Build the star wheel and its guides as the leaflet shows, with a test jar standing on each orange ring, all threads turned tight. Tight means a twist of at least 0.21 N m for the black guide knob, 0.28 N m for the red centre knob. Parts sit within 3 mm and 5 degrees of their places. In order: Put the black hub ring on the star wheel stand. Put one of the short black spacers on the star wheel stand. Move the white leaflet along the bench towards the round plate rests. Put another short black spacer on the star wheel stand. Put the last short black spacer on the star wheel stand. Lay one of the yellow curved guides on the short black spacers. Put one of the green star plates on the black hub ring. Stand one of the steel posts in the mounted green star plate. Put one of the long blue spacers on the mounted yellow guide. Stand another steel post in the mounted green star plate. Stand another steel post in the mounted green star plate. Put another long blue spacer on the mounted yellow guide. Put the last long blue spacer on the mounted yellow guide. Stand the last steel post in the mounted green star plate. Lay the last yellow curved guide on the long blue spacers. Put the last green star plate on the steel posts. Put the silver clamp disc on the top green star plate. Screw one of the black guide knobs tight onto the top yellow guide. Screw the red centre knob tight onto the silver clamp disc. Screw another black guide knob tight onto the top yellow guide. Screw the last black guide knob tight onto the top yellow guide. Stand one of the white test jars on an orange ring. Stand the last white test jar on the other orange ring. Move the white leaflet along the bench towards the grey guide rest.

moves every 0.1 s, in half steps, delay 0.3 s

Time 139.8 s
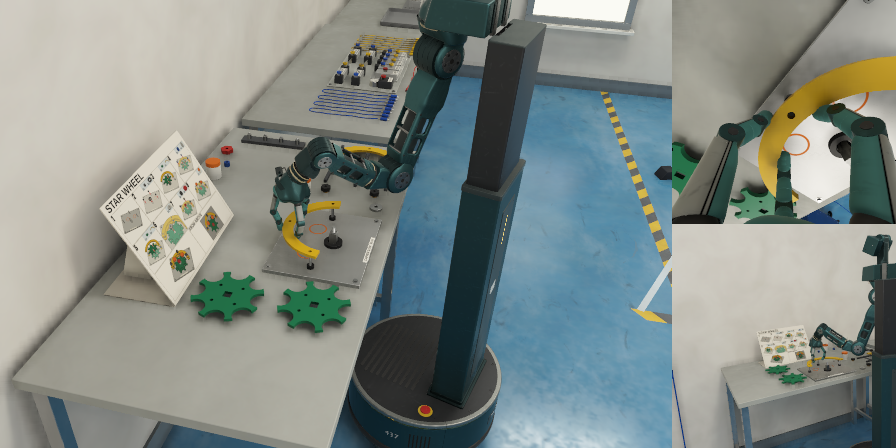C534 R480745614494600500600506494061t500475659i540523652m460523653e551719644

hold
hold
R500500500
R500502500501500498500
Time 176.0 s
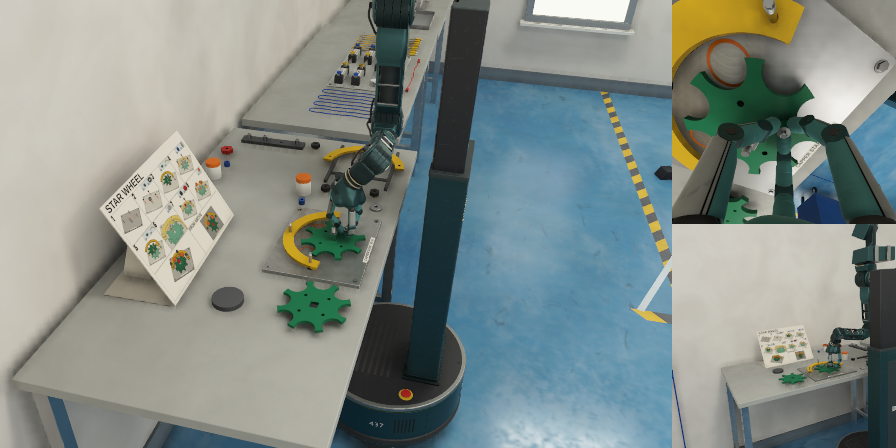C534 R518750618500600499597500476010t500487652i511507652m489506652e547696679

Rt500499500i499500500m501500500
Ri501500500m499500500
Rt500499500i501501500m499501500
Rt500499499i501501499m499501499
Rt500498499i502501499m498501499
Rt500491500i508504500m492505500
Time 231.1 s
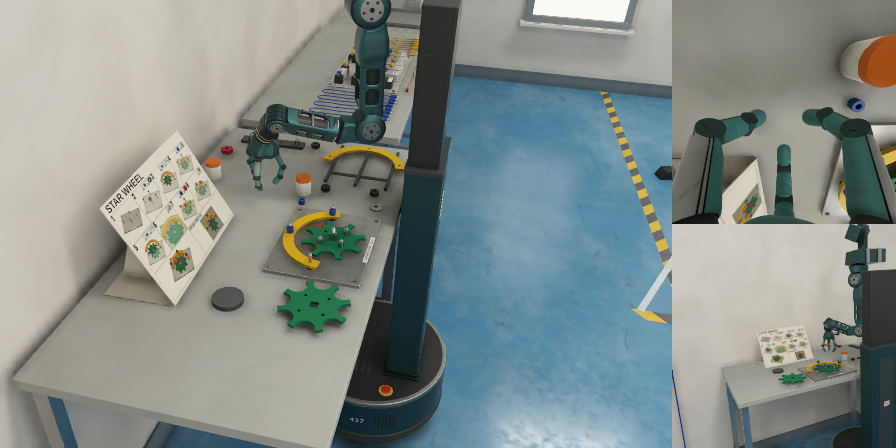C534 R456745674500600500573500431050t500467653i529517653m471517652e533696674

B448500498
B456500498
B470500499
B486500499
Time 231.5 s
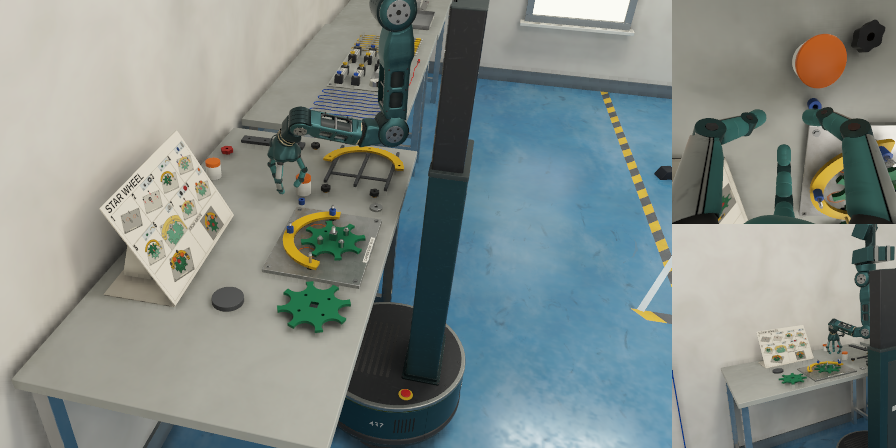C534 R475744669500600500573500431050t500467653i529517653m471517652e549696671

hold
hold
hold
hold
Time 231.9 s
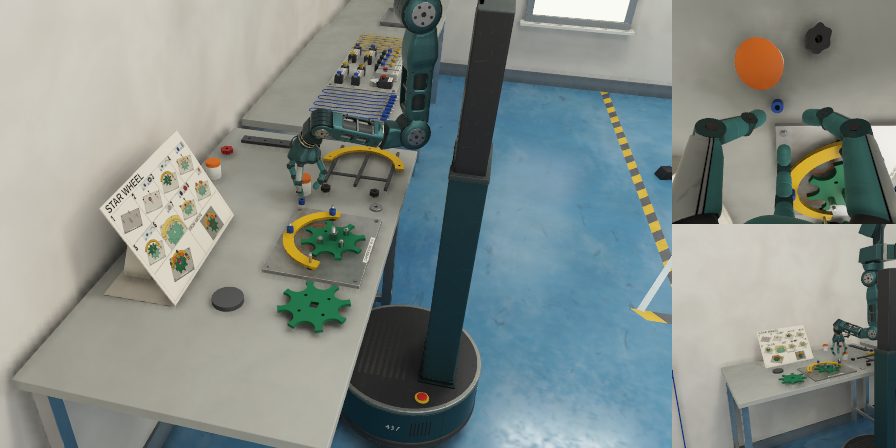C534 R486744667499600500572500431050t500467653i529517653m471517652e563696668

hold
hold
hold
hold
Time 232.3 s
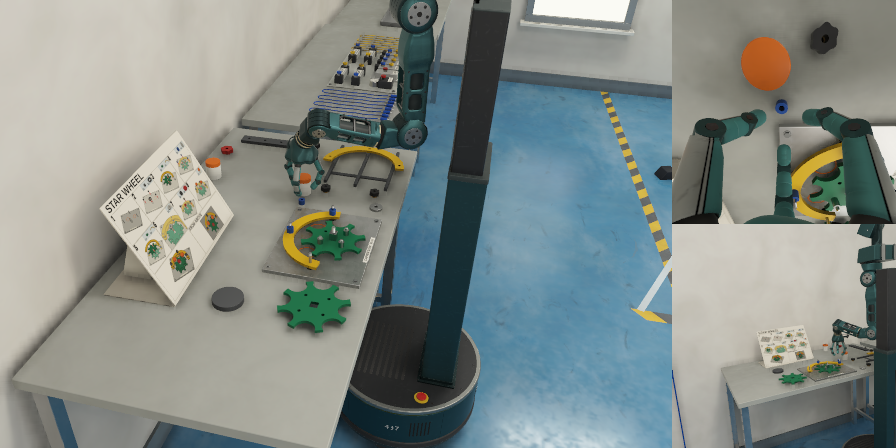C534 R485745667500600500572500431050t500467653i529517653m471517652e562696668

hold
hold
R498498506500502500500
R496500514500504500500
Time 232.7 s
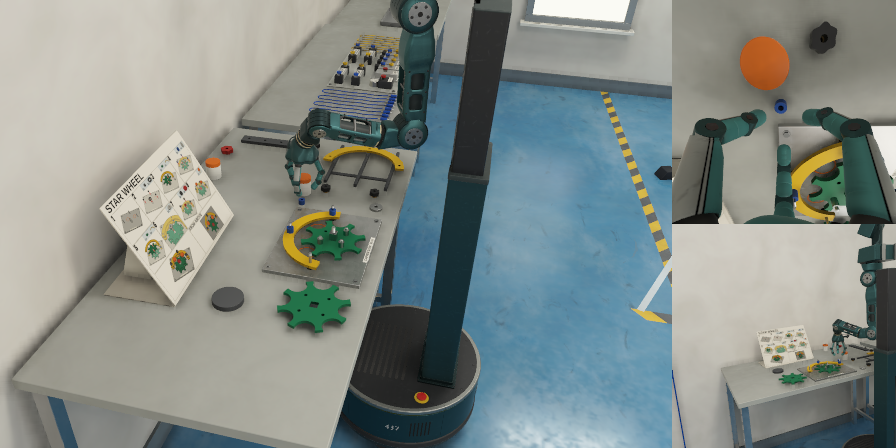C534 R485745667500600500572500431050t500467653i529517653m471517652e562696668

R496510514
R497520508
R499516502
hold
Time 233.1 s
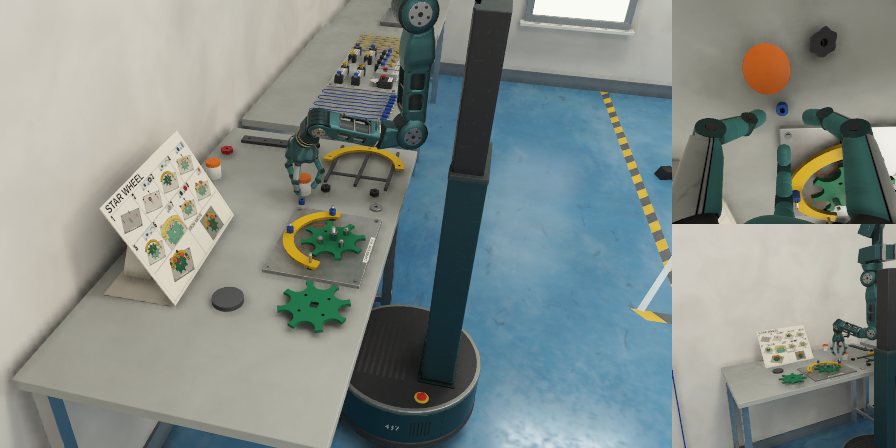C534 R485745669500600500571500430050t500467653i529517653m471517652e562696667

R501500498
hold
R500504500t500504500i497498500m502499500
R499518502t500506500i495497500m504498500
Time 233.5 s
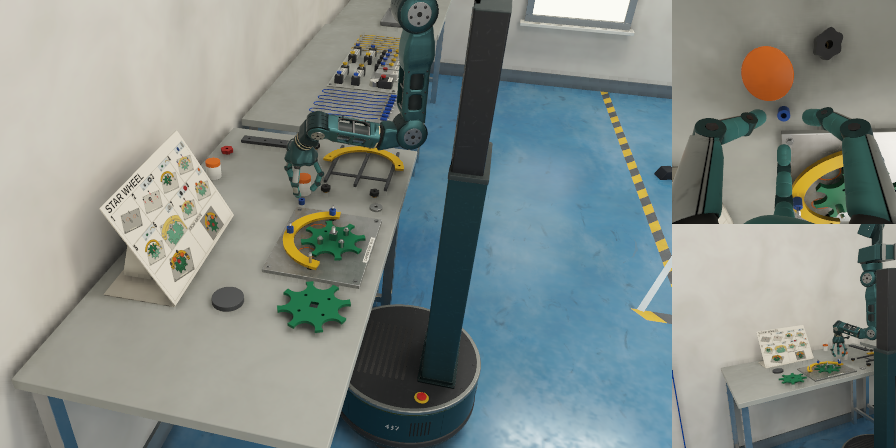C534 R484747669500600500571500430050t500467653i529517653m471517652e562696667

R500534500t500506500m504498500
R500536500t500506500i495497500m504498500
R500532500t500506500i495497500m504498500
R500528500t500506500i495497500m504498500
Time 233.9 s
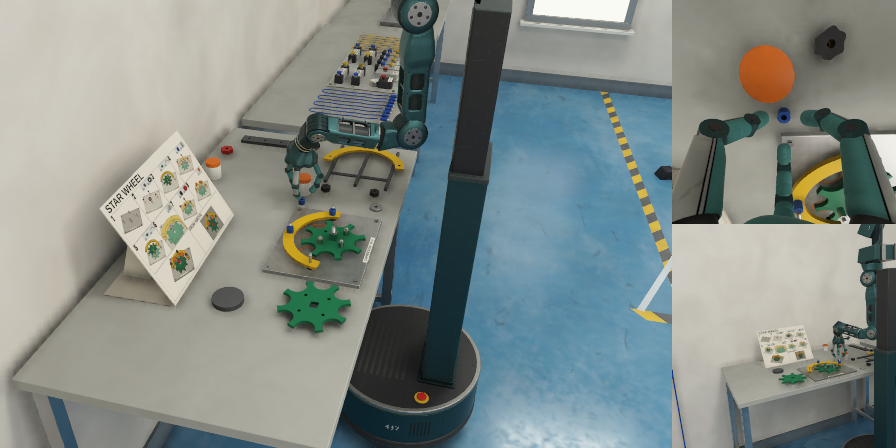C534 R484750669500600500571500430043t500472653i526515653m473515652e562696667

R500526500t500506500i495497500m504498500
R500516500t500506500i495497500m504498500
Rt500506500i495497500m504498500
Rt500506500i495497500m504498501
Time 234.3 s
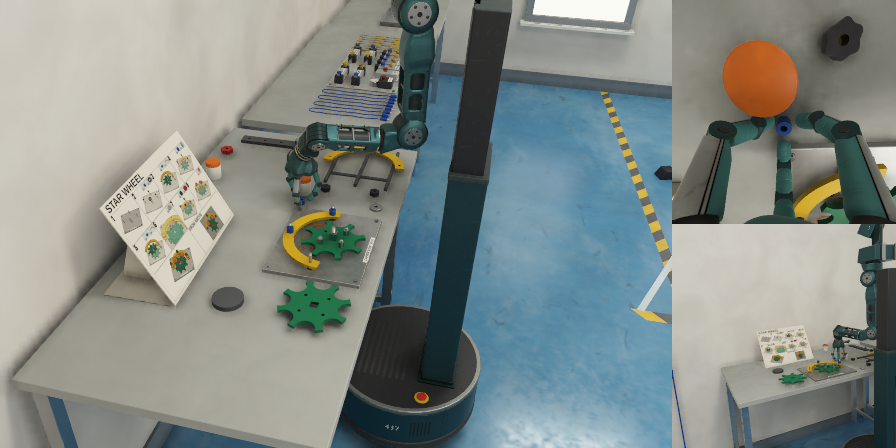C534 R484757669500600500571500430030t500479653i520512653m478513652e562696668

Rt500506499i495497499m504498500
Rt500506500i495497500m505497500
Rt500502499i498499499m502499499
Rt500506497i492495496m508495496
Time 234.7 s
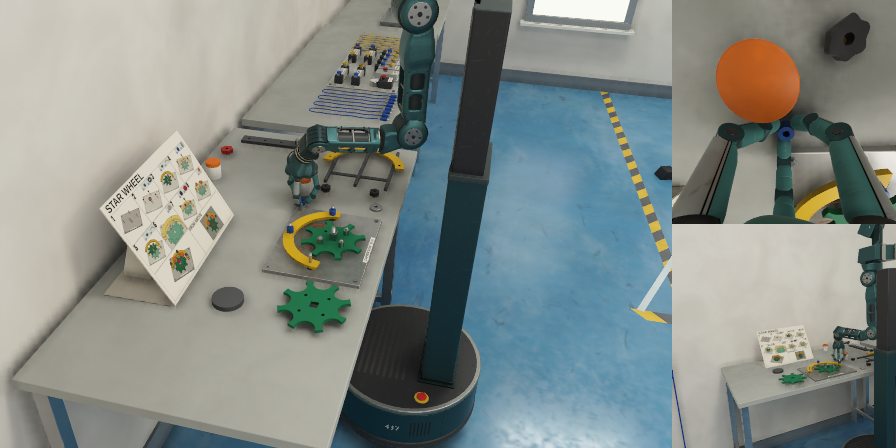C534 R484758669500600500571500430018t500486653i515509653m482510653e562696668

Rt500510494i486492492m515492492
Rt500513493i483490490m518490490
Ri484491490
hold
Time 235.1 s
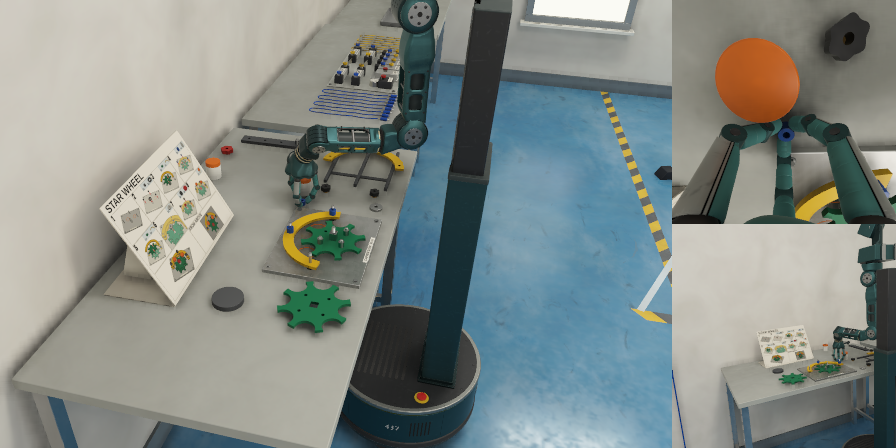C534 R484758669500600500571500430014t500488653i513508653m483510653e562696668

hold
hold
hold
hold
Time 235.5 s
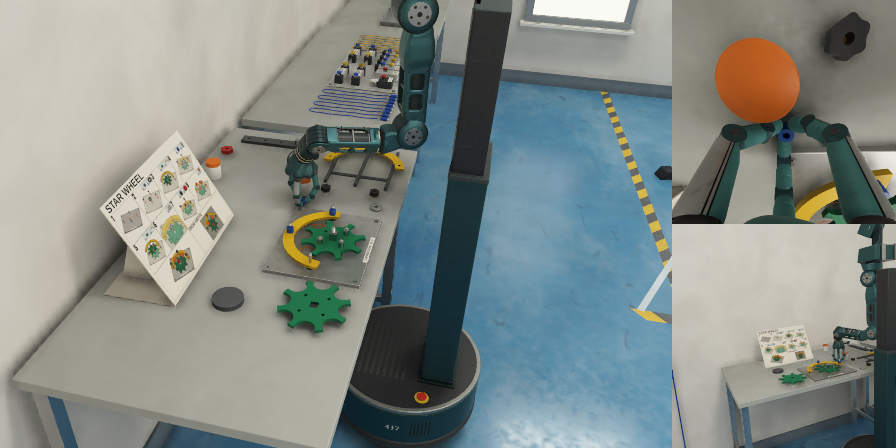C534 R484758669500600500571500430012t500489652i512507652m484509653e562696668

hold
R500476500
R500454500
R501444496
R502446487500498500500
R503450456501490498500
R505458424501482498500
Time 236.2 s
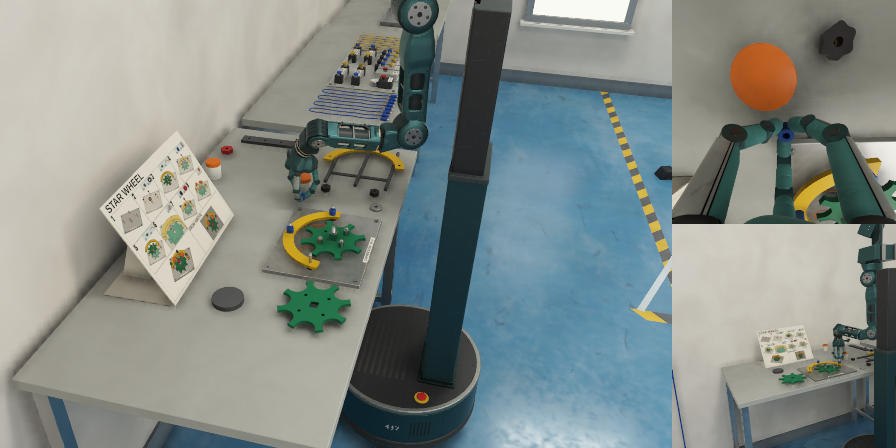C534 R484752669500600500571500430012t500489652i512507652m484509653e562696668

R506466401498476499500
R507474392498474499500
R510482389498474499500t500511494i485492491
R511486387498474499500
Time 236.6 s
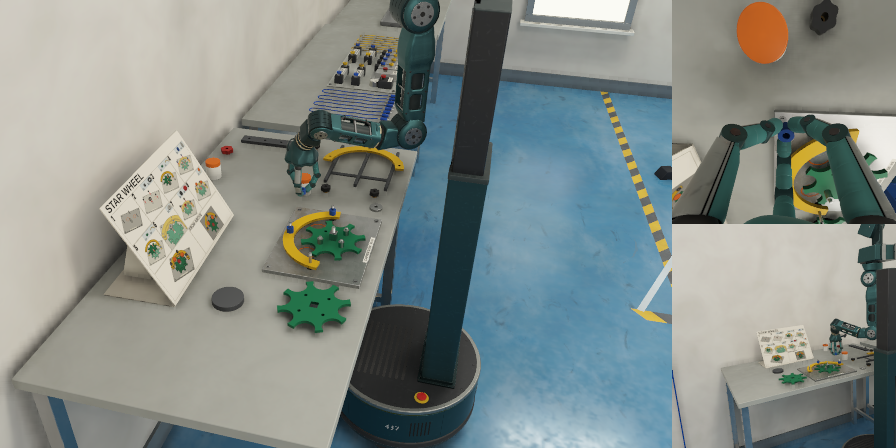C534 R485742658500600501577500436012t500489652i512507652m484509653e561696668

R512488388498472499500i485493491
R511488387498472499500i484493491m518490490
R513490386498474499500i484493491
R513490386498474499500i484493491
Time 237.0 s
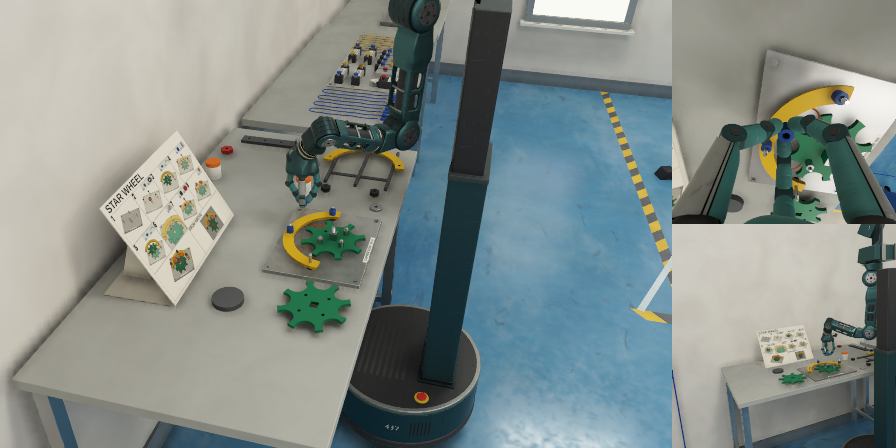C534 R487738635500600500588500452012t500489652i512507652m484509653e555696665

R515490387498474499500i484493491
R515494387498474499500i484493491
R516502393499476502500i484493491
R515510402499478502500i484493491
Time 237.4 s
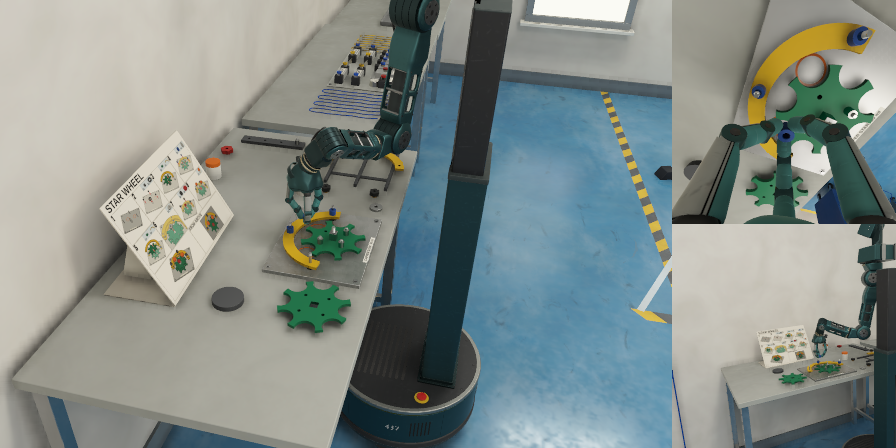C534 R490736611500600501595500470012t500489652i512507652m484509652e549695656

R512522428498484499500i484493491
R506530458498490499500i484493491
R503524485i484493491
Ri484493491
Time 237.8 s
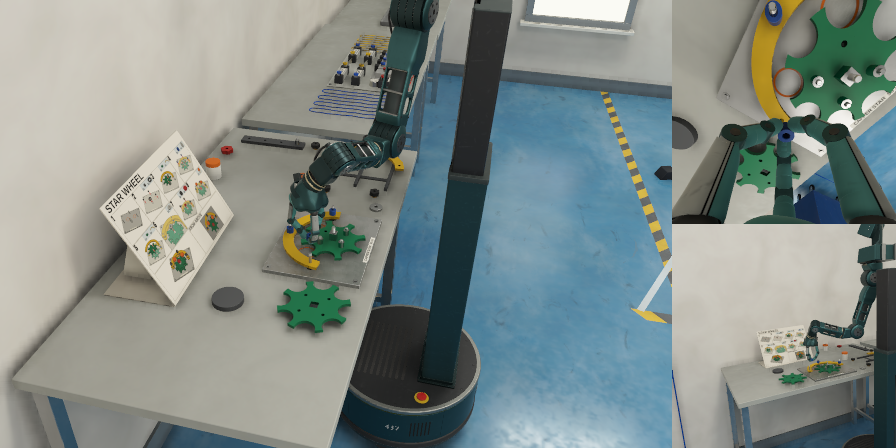C534 R494737589500600501599500487012t500489652i512507652m484509652e544692644

Ri484493491
Ri484493491
R500502500i484493491
R498508499i484494491m518490489
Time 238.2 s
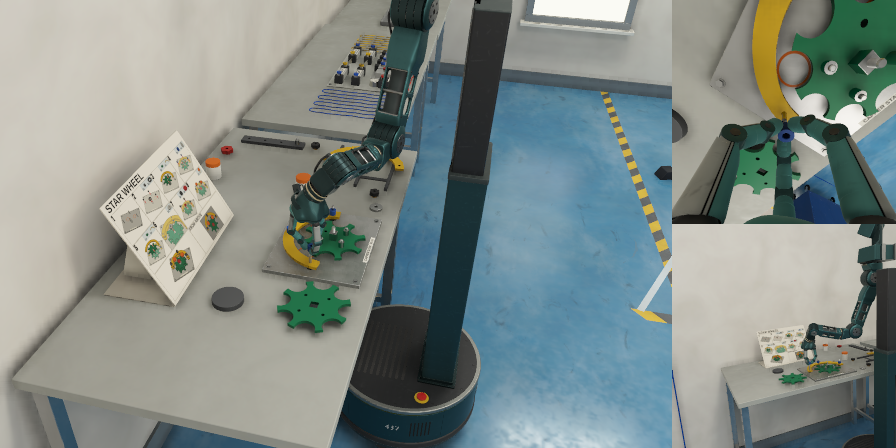C534 R494741586500600500599500489012t500489652i512507652m484509652e544691641

R496516499i484494491
R496518499t499511494i484494491m517490490
R500518500t499511494i484494491
R500526500t499511494i484494491
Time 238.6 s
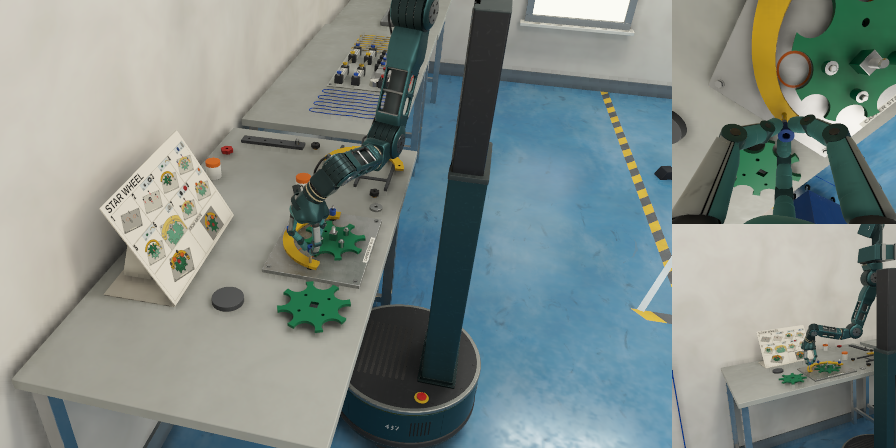C534 R494742586500600500599500489012t500489652i512507652m484509652e544691641

R500534500499500502500i484494491
R500530500i484494491
R500522500i484494491
R500512500i483494491
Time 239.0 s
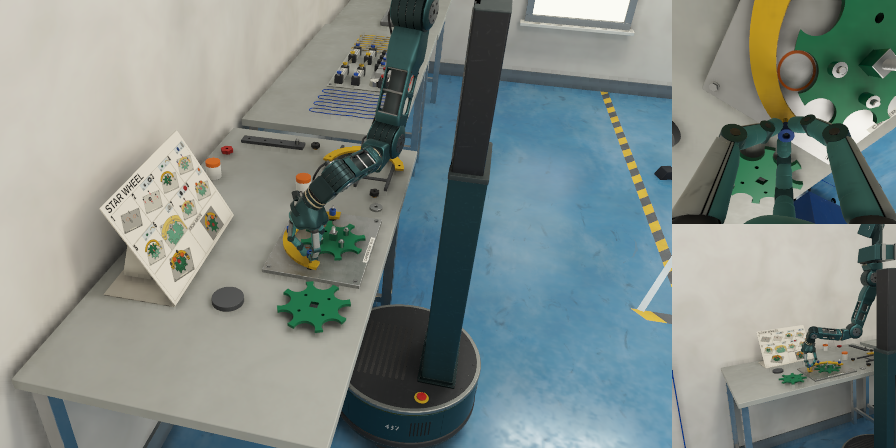C534 R494747586500600500599500489012t500489652i512507652m484509652e543691641

Ri483494491
Ri483494491
Rt499511494i483494491
Rt499508496i487495494m513492493
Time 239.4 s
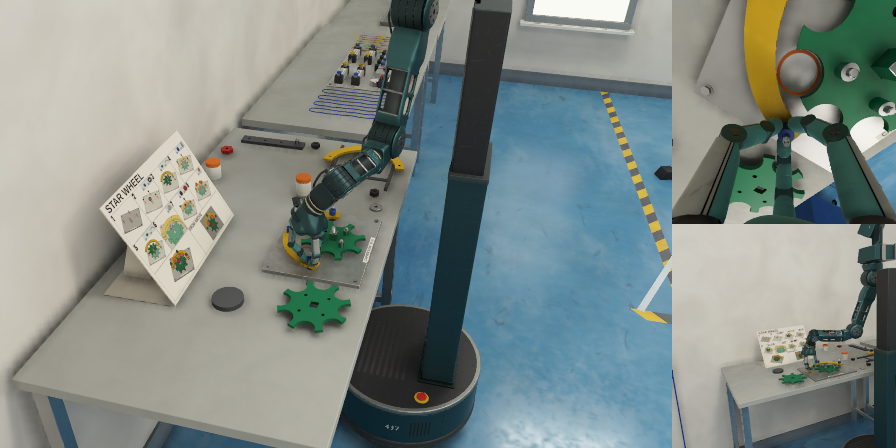C534 R494751586500600500599500489012t500489652i512507652m484509652e544692642

Rt500503499i496498498m505497498
Rt500499500i501500500m499500500
Rt500499500i501501500
R500502500t500498500i501501500m499501500
Rt500498500i502501500m498501500
Rt500492500i505503500m495503500
Rt500483500i512507500m488507500
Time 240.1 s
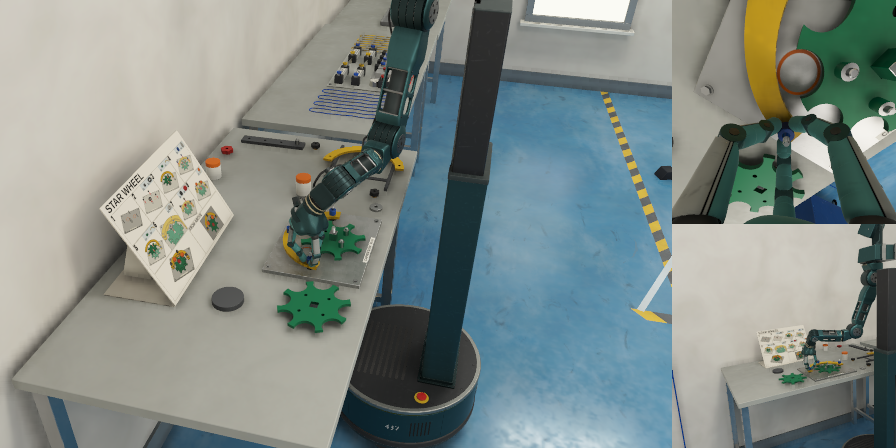C534 R494751586499600500599500489016t500488652i514508652m483510652e544692642

Rt500480500i514508500m486508500
Rt500483499i508504500m486508500
Rt500489499i502501500m493504500
R500500500t500495500m502499500
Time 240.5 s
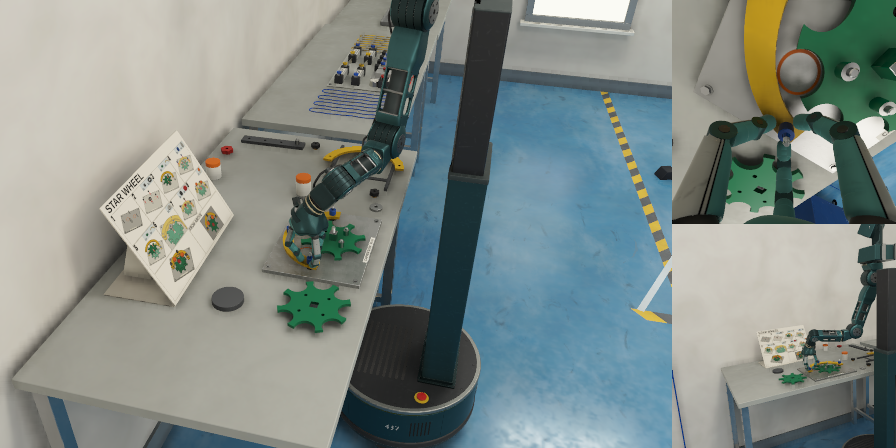C534 R494751586500600500599500489034t500476652i521512652m476514652e544692642

Rt500504501m506496500
Rt500507501m507496500
Rt500507501
hold
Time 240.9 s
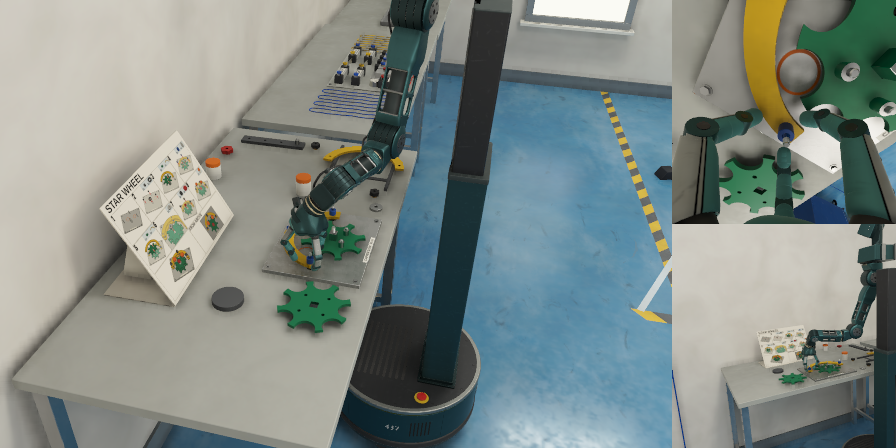C534 R494751586500600500599500489052t500463651i526515652m469518652e544692642

Rt500503500m501499501
Rt500503500
hold
Rt500503500
R502496501t500503499
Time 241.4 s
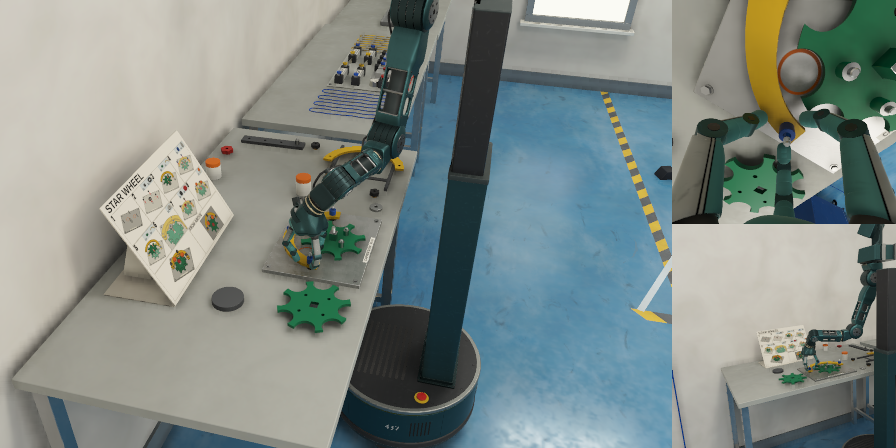C534 R493751586499600500599500489043t500469653i526515652m474515653e544692642

R502474501t500504499
R498450506
R477438523501508498500t500500499
R454444547501516498500t500498500
R438466567502522497500
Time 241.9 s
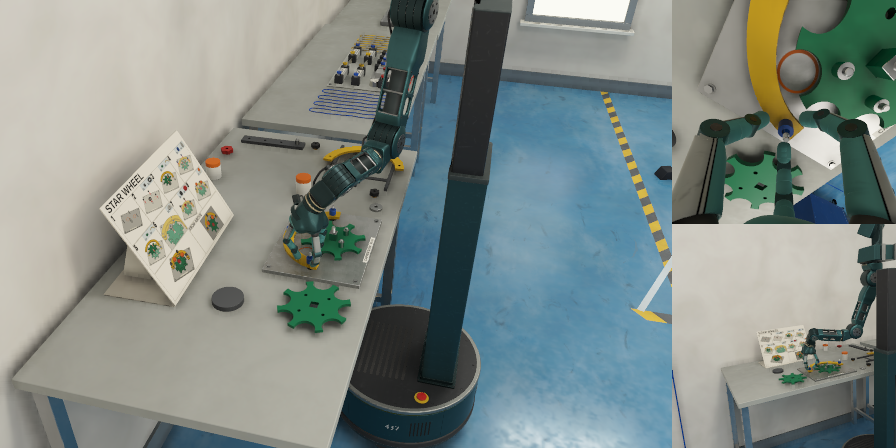C534 R494747586500600500599500489041t500472653i526515652m475515653e544692642

R430490583505524496500
R429502592505526496500
R434506595504528498500
R442510598504528498500
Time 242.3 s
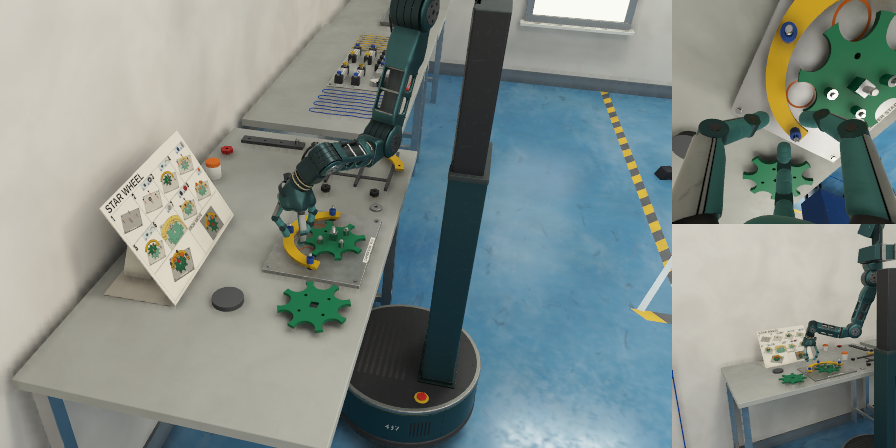C534 R484738597502600501597499477042t500471652i526515652m475515653e541692643

R445514600506528499500
R450514604504528501500
R456514605503528499500
R464516608503528499500
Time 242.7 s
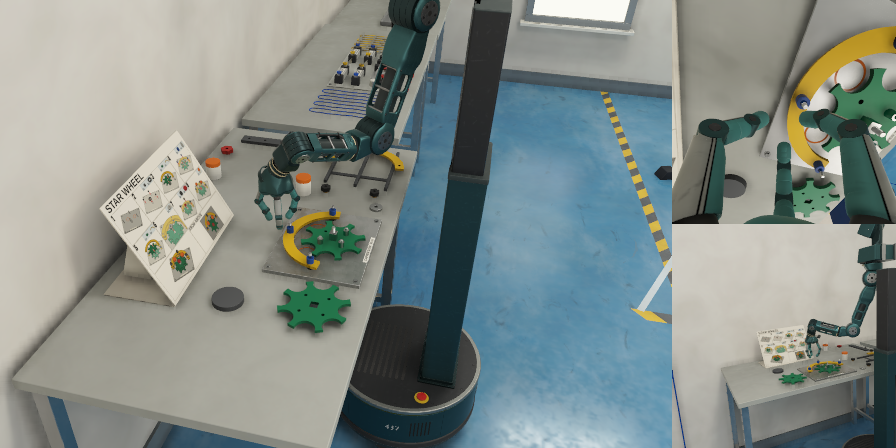C534 R471739617505600503591497459042t500471652i526515652m475515653e536692648

R468516609503528499500
R473514609503528499500
R478512613503528499500
R482510613503528499500
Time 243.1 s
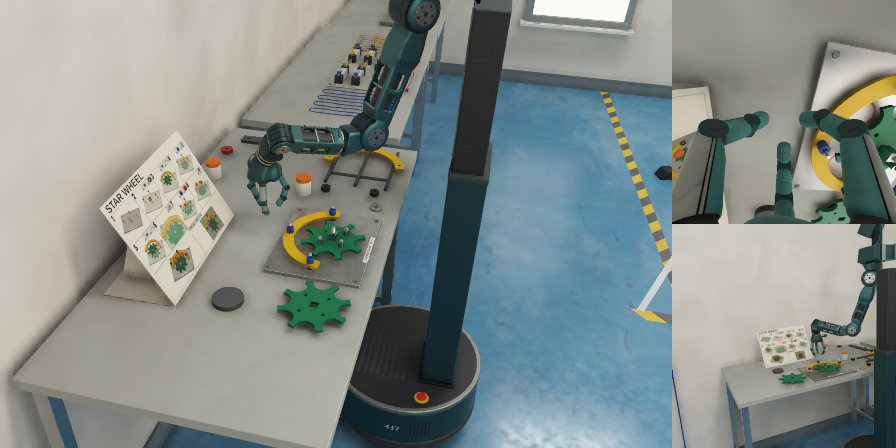C534 R462743640506600503580497441042t500471652i526515652m475515653e532692654

R487508614502528501500
R491506614502528501500
R497506616503526499500
R500502615503526499500
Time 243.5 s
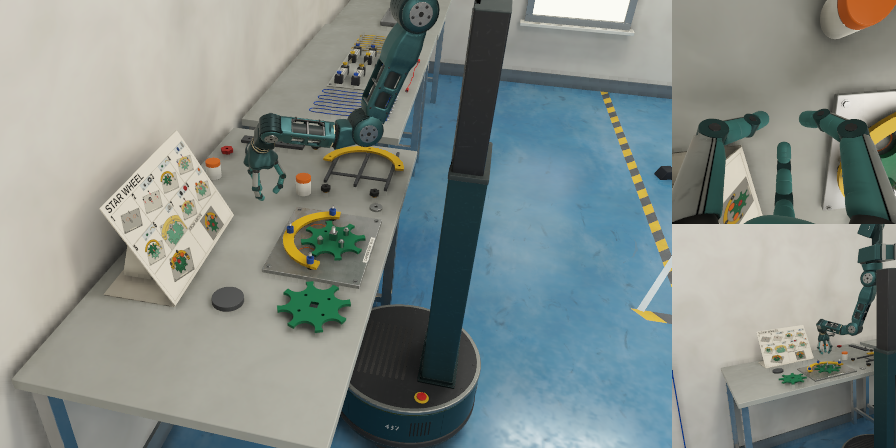C534 R457745663508600503567497425042t500471652i526515652m475515653e530692660

R504500613502526501500
R507498615502526501500
R510496615502526501500
R515492614503526502500
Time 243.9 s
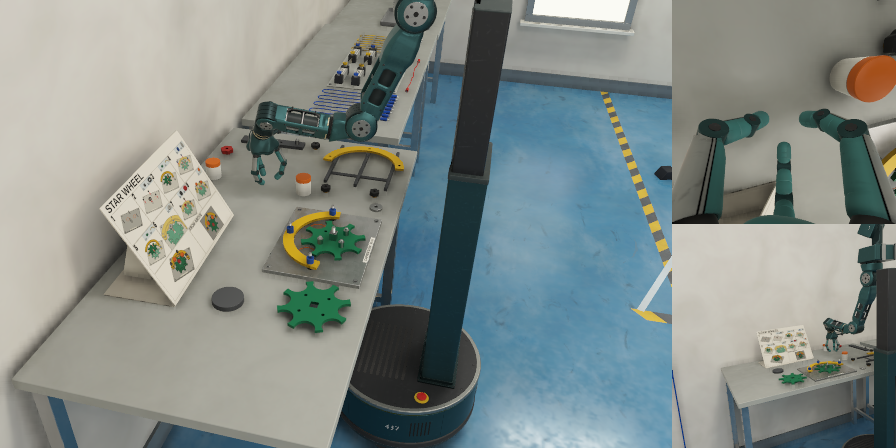C534 R457746687508600502551497414042t500471652i526515652m475515653e527691667

R518490613503524502500
R521488613502524504500
R525488610501524503500
R529486611501524503500
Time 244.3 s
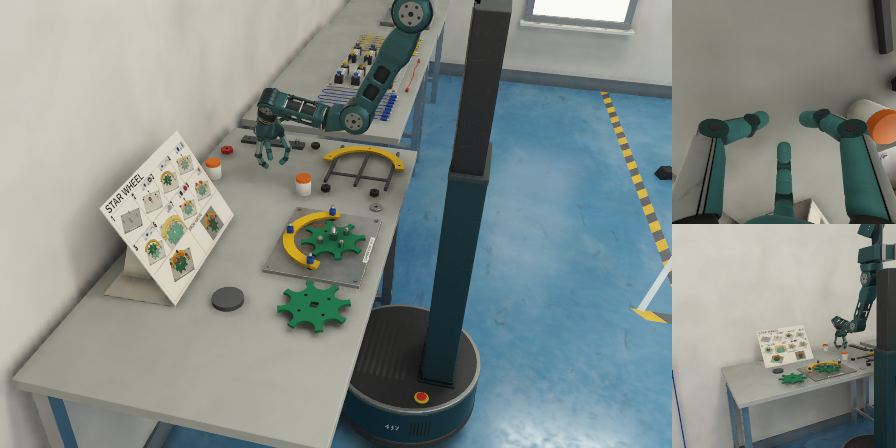C534 R459745712507600501533498406042t500471652i526515652m475515653e525689675

R530484609502524504500
R533484609502522504500
R536486608502522504500
R538492605501522506500
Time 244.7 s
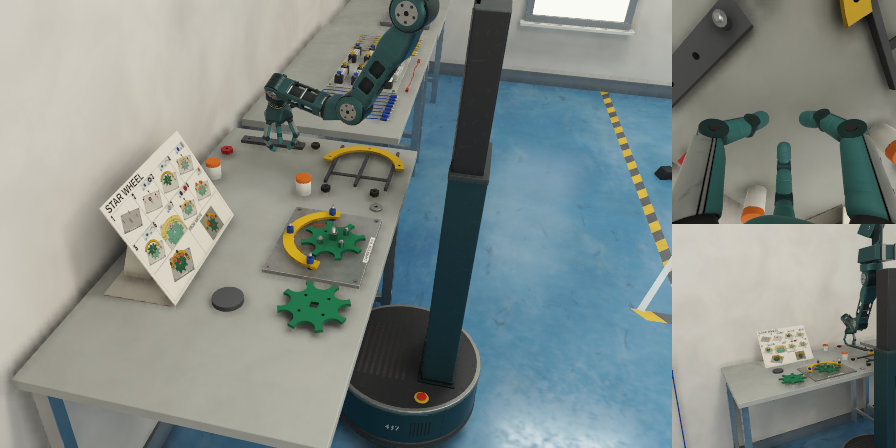C534 R465742735505600500516499401042t500471652i526515652m475515653e523687685

R535500595501520506500
R527514568502514504500
R517526540503508502500
R508522517502504501500
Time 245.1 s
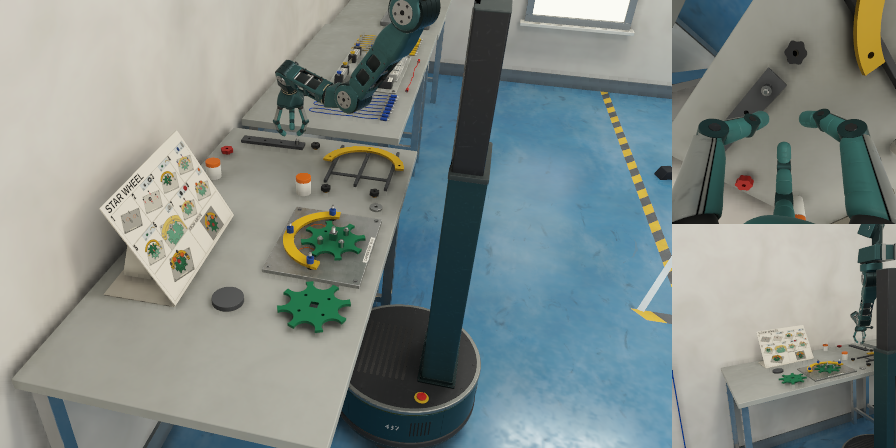C534 R472740758501600499500499400042t500471652i526515652m475515653e522683696

hold
hold
R499500497
hold
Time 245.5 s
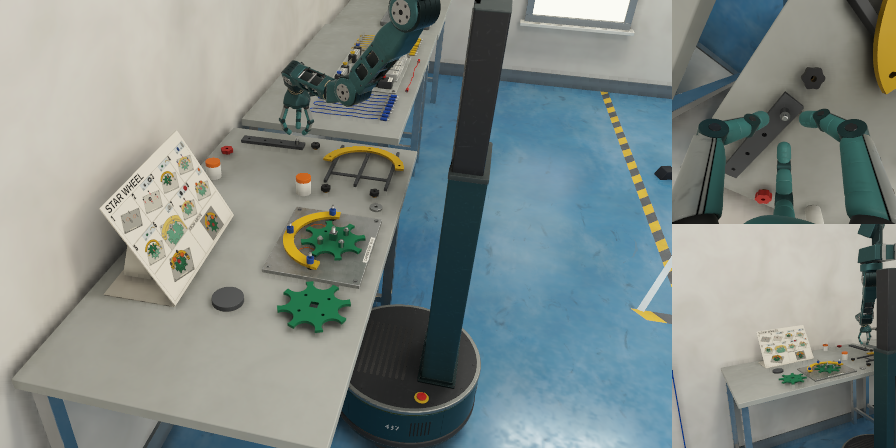C534 R475744766500600500495500400042t500471652i526515652m475515653e522680702

hold
R499518497t500505500i497498501m505497500
R499534497
R501536498t500505500i496498500m505497499
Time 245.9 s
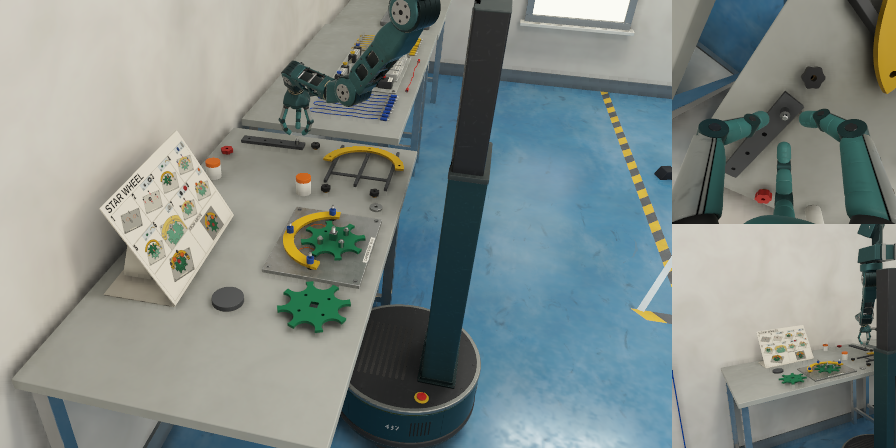C534 R475744765500600500495500400042t500471652i526515652m475515653e522680702

R500530500t500505500i495497500m505497500
R500530500t500505500i495497500m505497500
R500526500t500505500i495497500
R500516500t500505500i495497500m505497500
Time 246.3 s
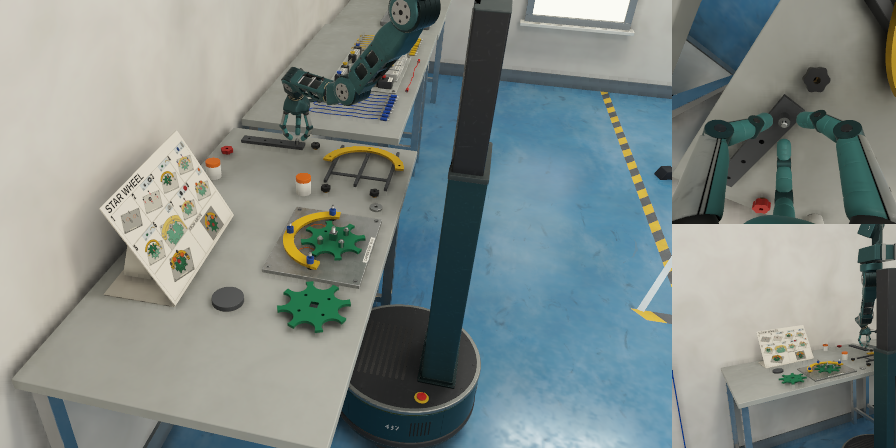C534 R475750765500600500495500400032t500476652i522513653m479512653e521680702

Rt500505500i495497500m505497500
Rt500505500i495497500m505497500
Rt500505500i495497500m505497500
Rt500503500i495497500
